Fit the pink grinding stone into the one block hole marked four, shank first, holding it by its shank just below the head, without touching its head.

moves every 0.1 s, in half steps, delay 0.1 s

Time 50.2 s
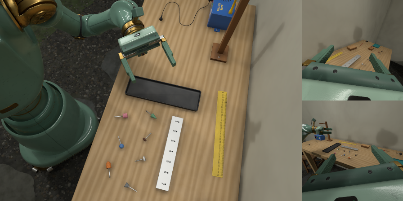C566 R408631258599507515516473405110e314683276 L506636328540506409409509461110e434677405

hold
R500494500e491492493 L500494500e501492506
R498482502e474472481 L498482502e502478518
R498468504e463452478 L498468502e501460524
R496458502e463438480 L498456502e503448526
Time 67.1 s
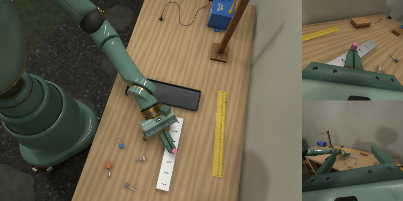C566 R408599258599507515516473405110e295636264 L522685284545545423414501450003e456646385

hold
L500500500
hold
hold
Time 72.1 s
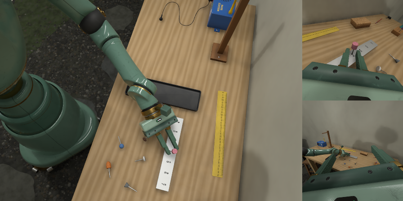C566 R408599258599507515516473405110e295636264 L522685284545544423414500450017e456646384

L498498500500500500497
hold
L500500502500500500497
hold
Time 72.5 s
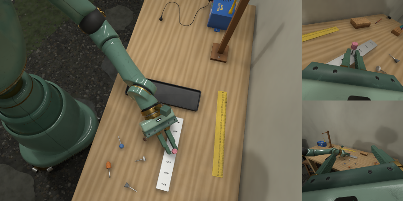C566 R408599258599507515516473405110e295636264 L522685284545544423414500450011e455646384

L500498500500500500497
hold
L500500500500500500497
hold
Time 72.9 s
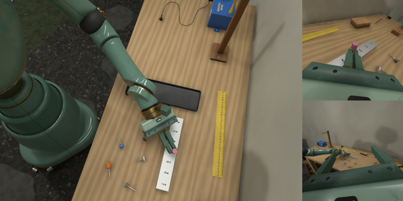C566 R408599258599507515516473405110e295636264 L522685284545544423414500450002e455646384

hold
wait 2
L500500500500500500509
hold
L500502502500500500509
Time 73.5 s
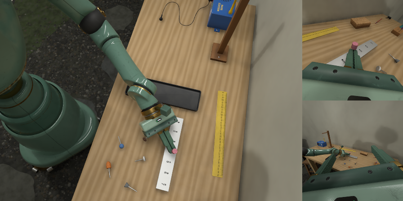C566 R408599258599507515516473405110e295636264 L522685284545544423414500450002e456646384

L500502502500500500509
L500502500500500500509
L500500500500500500509
L500500500500500500509
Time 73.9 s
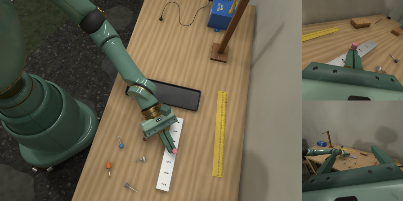C566 R408599258599507515516473405110e295636264 L522685284545544422413500450003e456646385

hold
hold
L500500500502500500532
hold
hold
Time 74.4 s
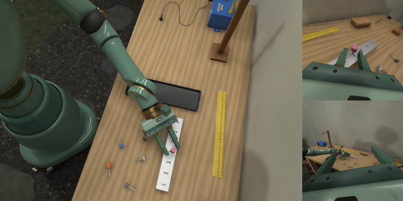C566 R408599258599507515516473405110e295636264 L522685284545544423414501450035e456646384

hold
hold
hold
hold
